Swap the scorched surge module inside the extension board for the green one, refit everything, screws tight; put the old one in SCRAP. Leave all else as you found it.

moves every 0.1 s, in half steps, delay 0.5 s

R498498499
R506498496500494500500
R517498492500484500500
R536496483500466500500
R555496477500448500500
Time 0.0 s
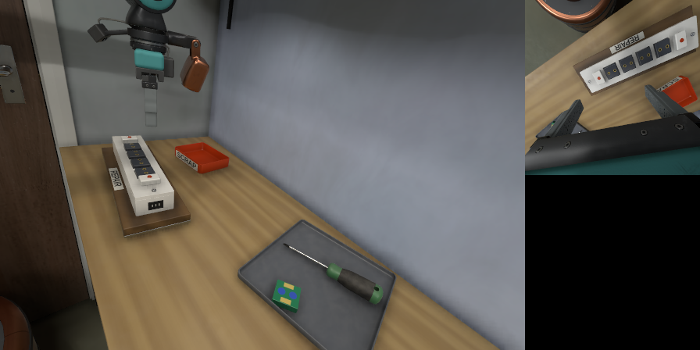C527 R444544380500600500461500592110

R572494470500432500500
R582494466500422500500
R586494463500418500500
R588494463501416499500
R589494463502416499500
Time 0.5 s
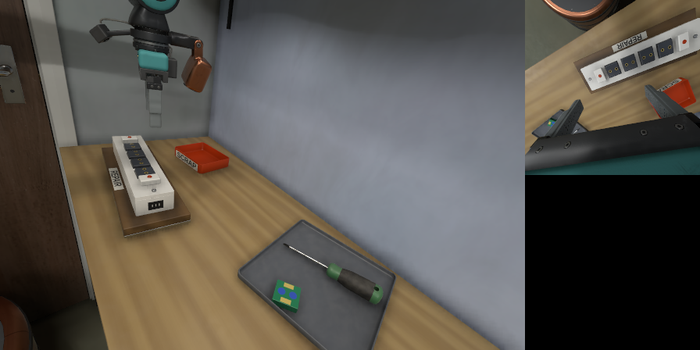C527 R446544380500600500457500590110

R589494464500416500500
R589494464499416498500
R589494463499416498500
R586492463500416498500
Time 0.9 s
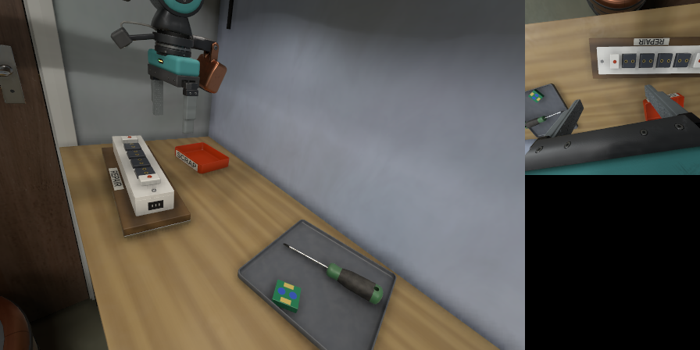C527 R459543375500600500423500563110

R583494464500420500500
R573494470498430500500
R558496476500446500500
R535496484498464500500
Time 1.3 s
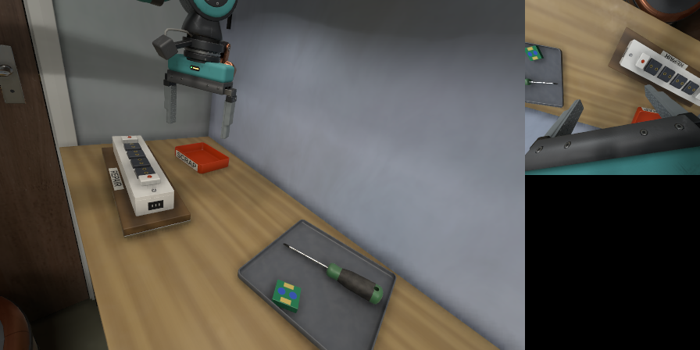C527 R474543369499600500402499521110

hold
hold
R500498500
hold
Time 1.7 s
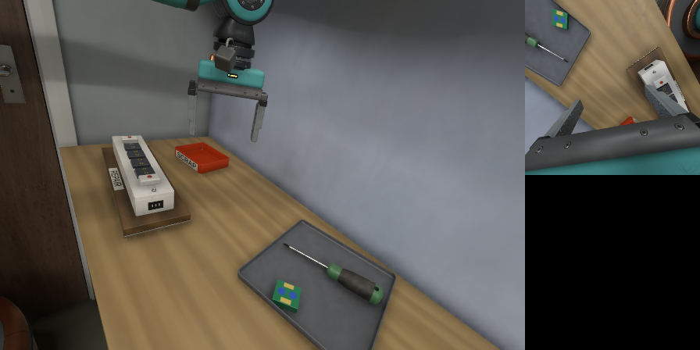C527 R488542363500600500403500476110

hold
hold
hold
R496496498
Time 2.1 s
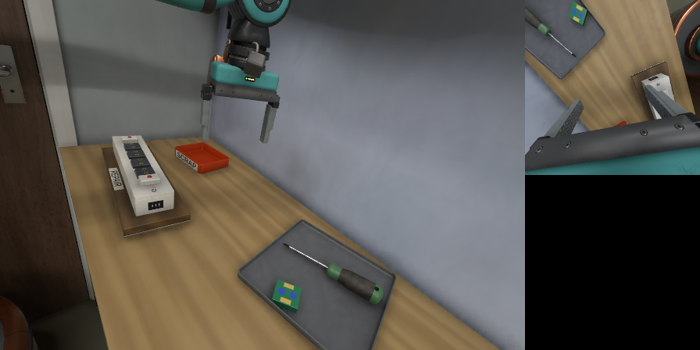C527 R492542361500600500408500461110

hold
R496494498
R496496498
hold
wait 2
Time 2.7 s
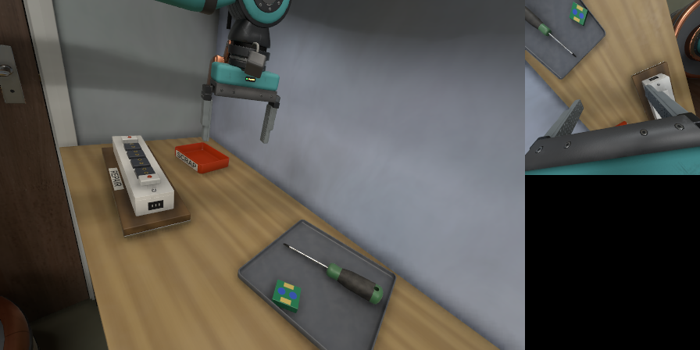C527 R493542361500600500408500461110

E498502
E485513
E469527
E461534
E469527
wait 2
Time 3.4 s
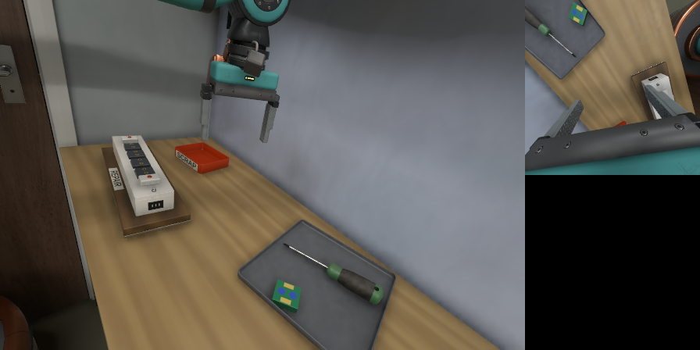C527 R492542361500600500408500461110

hold
hold
hold
hold
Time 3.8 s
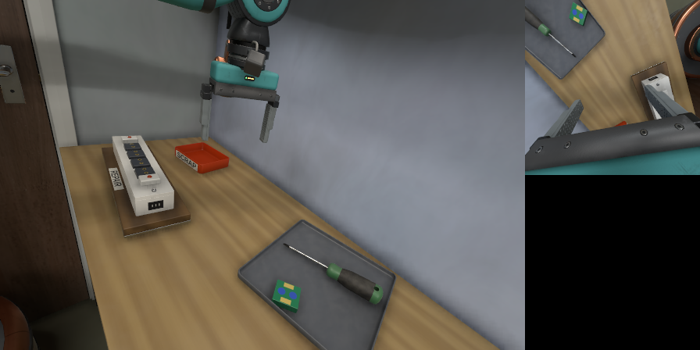C527 R492542361500600500408500461110

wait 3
R510502496503498499460
R524508489506494501460
R551518478507488503460
R574526467511484505468
R594534457513478506500
R607538454514476507500
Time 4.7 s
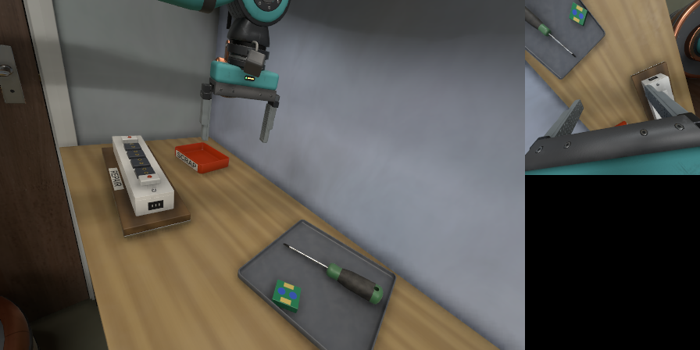C527 R492542361500600500408500461110

R612540450514474507500
R614540450513474510500
R612540449514474511500
R612540448515474510500
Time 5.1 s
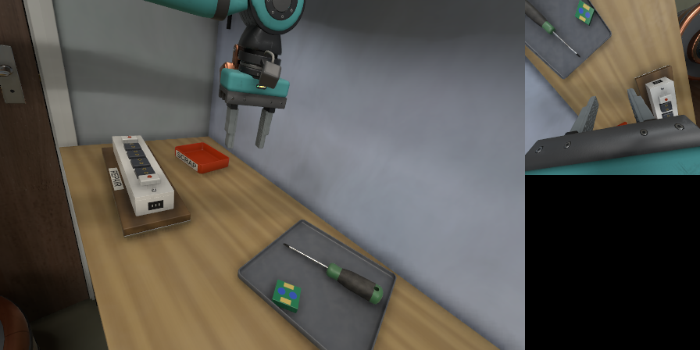C527 R499544359499600503410500456050

R612542448515474511500
R612542449513474510500
R613542451512474510500
R611542450512474511500
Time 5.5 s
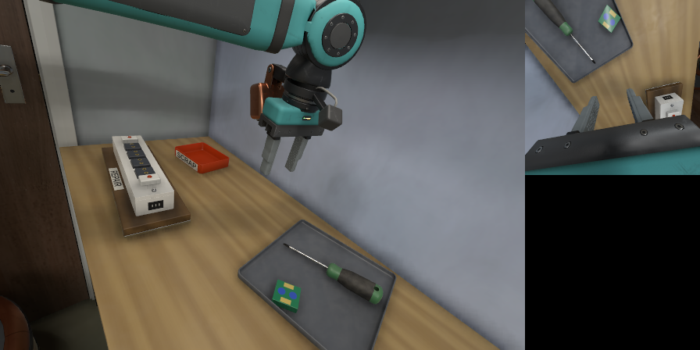C527 R517551351493599511417500444050

R610544452511474511500
R605550451509476513500
R591562458508478512500
R575572465506482511500
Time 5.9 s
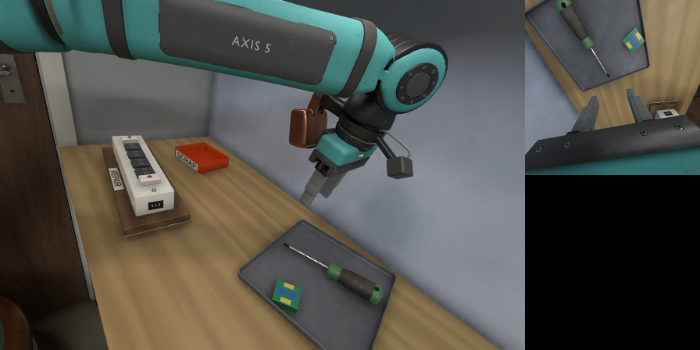C527 R536558343484597517427500432050

R547566479
R525554490502494503500
R507532495
R499514498
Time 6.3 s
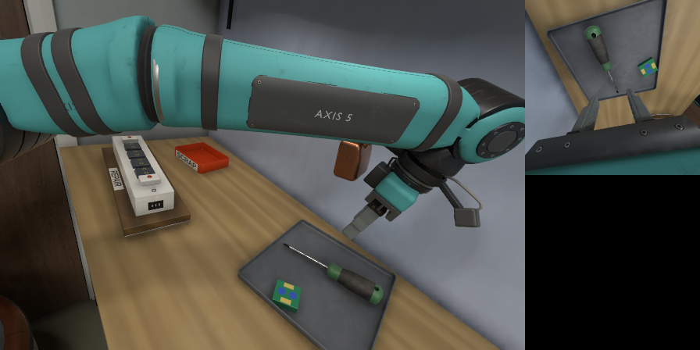C527 R554565334475595521437501422050

hold
hold
hold
hold
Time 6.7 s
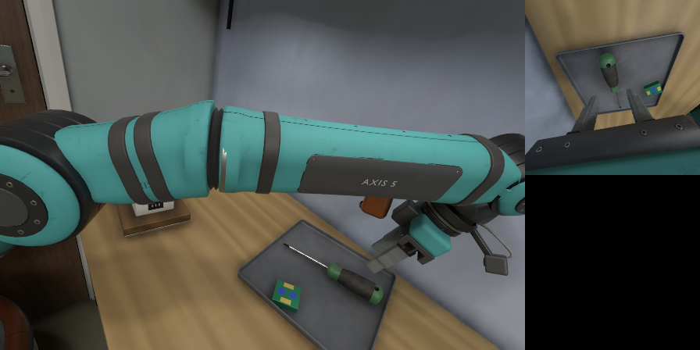C527 R565576330469593521444500417050

R497496502
hold
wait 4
R502522499
R505546497500498500500
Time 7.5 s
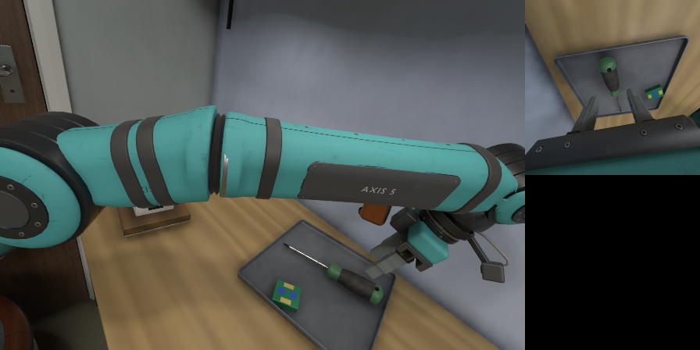C527 R565578330469593521444500417050

R505566497
R502568499
R497558499
R497548499
R497538499
R498528501
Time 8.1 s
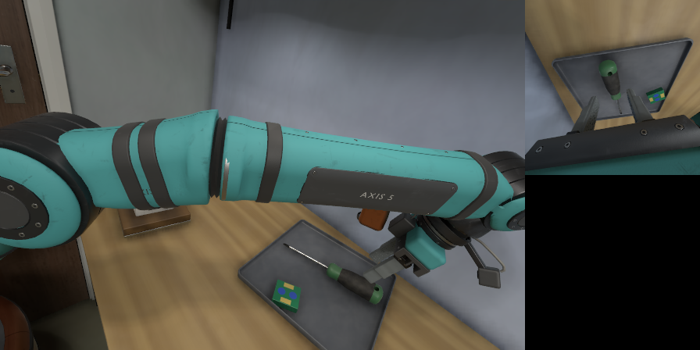C527 R565581329469593521444500417050

R498516501
hold
hold
hold
